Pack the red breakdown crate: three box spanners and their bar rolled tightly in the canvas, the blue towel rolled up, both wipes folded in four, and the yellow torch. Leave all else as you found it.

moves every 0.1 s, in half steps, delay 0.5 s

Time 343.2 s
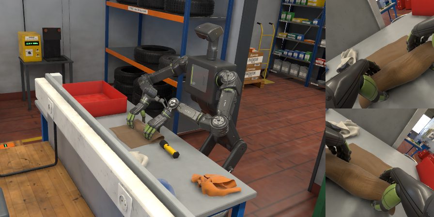C521 R481703696506598483419495442060t515509624i521583625m504583625r487584622l473585610e486662794 L503703665486598511581505558059t515491625i521417626m504416625r488416622l472415609e590663626

R499500498502500496500t500506499i500493499l500496500 L499498498t500495500i500505500l500505500
R499500498t500504500i500494500m500496500r500497500l500497500 L499498498502500499500t500496500i500503500r500504500
R499498498503500497500 L499498498502500496500t500497500r500502500l500501500
R500498500503500497500m500496500r500498500 L499498498t499499500i500501500r500500499l500499500
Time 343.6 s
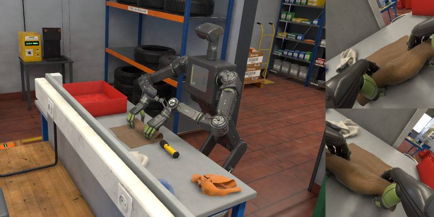C521 R481703696507598484419496442042t516521624i521578625m504579625r487577622l472579610e486662794 L503702664487598512581504558041t516478623i521423625m504420625r487422622l472421609e590663626

R500500500503500497500t500508499i500494499m500495499l500498500 L499498498503500497500t499501500i500500501m500501500r500498500l500497500
R500498500502500496500t500507499r500498500 L499498498503500497500t499501500i500499500l500497500
R500498500t500505499i500496499m500496499 Lt499501500
Rt500504500m500497500
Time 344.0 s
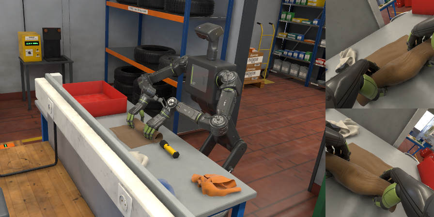C521 R480703695509598485419499442042t515520624i521576625m504577625r488572622l472574610e485662793 L503702664489598514582501558040t516479624i521426625m504424625r487427622l472426609e589662626

Rt500503500i500498500m500498500
Rt500502500
Rr500499500
Lt500503500i500498500m500498500r500497500l500497500
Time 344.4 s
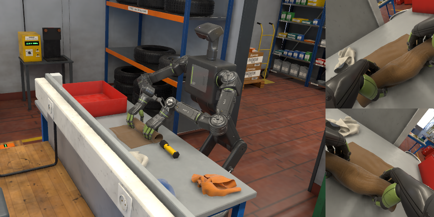C521 R480703695512598487419503442040t515520624i521575625m504576625r488570622l472572610e485661792 L502702664492598516582498558041t515481624i521425625m504425625r487425622l472424609e588662626

Rt500501500i499500500m500499500r500503500l500503500 L501496502
R503496500500500503500t500496500i500504500m500503500r500509500l500509500 L501494502498500501500t500506500i500495500m500495500r500495500l500495500
R503494500t500495500i500505500m500505500r500511500l500510500 L501494502t500504500
R501492502498500501500t500492500i500507500m500507500r500511500l501509499 L503492500498500501500t500505500i500495500m500495500r500495500l501495500
R501488502l500506499 L503488500
R501482502498500501500 L501482502498500501500t500502500
R502476499l500502500 L501478502l500499500
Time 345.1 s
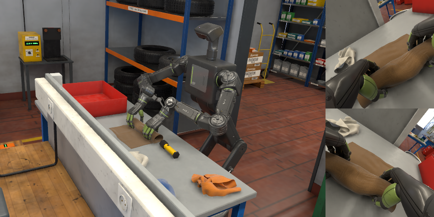C521 R480703695512598487419502442041t515519625i521575625m504575625r488570622l472572610e485661792 L502702664492598516582498558045t515483624i521423625m504423625r487423622l472421609e588662626

R500472500498500501500 L501472502500500503500e492484494
R501468502e489480496 L500468500t500499500
R500464500t500501500e489480493 L500466500500500500500
R497464497e491484489 L496464498
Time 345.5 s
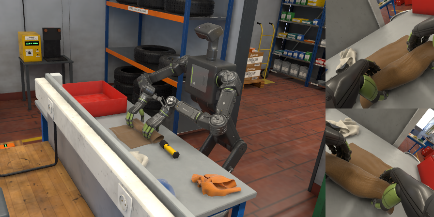C521 R480702695511598487419501442055t515512625i521582625m504582626r487582622l473583609e485661792 L502700664491599515582499558056t515489624i521418625m504418625r487418622l473416609e588662625

R495470494t500502500i500499500m500499500r500494500l500494500 L493468495t500499500i500501500m500501500r500501500l500502500
R486474489t500507500i500496500m500498500 L486474489
R477480485502500499500t500501500i500499500m500499500r500498500l500498500 L478480482502500499500t500498500r500503500l500503500
R470488478t500508499i500495500m500497499 L470488478t501492500i500504500m500502500
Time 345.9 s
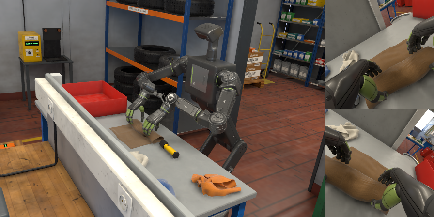C521 R480695695510598486419500442057t515511625i521582625m504583626r487583622l473585609e483658792 L502694664490598514581500558057t515489624i521418625m504418625r487417622l473415609e587659624

R467494475502500499500t500500499i500499500m500499500r500500499l500500501 L465494477500500497500t500499500i500501500m500501500r500504500l500503500
R467500475503500497500t500507499i500496500m500498500l500499500 L465500477500500497500t500493499i500505500m500503499
R468506477t500499500i500499500m501500500r500498500l500498500 L468506477502500499500t499500500i499500500m500501500l500502500
R475512482500500497500t500505500i500497500m500499500 L475514482502500499500t500492499i500504500m500502500
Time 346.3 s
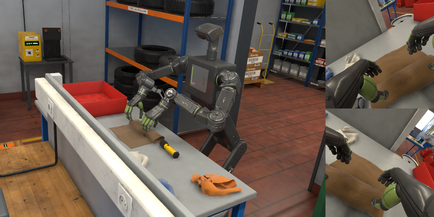C521 R477689693510598486419500442052t515514625i521580625m504582626r487578622l472580609e481655790 L499688662490598514582500558055t515488624i521418625m504418625r487418622l473417609e585656623

R483518488500500497500t500498501i500499500m500497500 L483518488502500499500t500500501i500501500m500500501
R489524493502500499500 L491524492502500499500t501493499i500505500m500502500
R495528497502500499500i500501500 L497528497502500499500t500504500i500500501m500502500
R500528500502500499500 L500528500500498497500t500503500i500499500
